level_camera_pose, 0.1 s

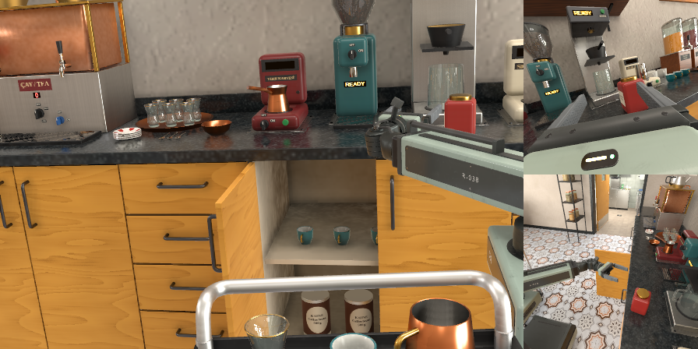R 420 345 1745, 58 -15 80, 81 1 -58, 110. Camera 1345, -2 28 96, 100 8 0
R605586686558485580581501442110

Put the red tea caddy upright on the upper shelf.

R619580694550475583586500448110
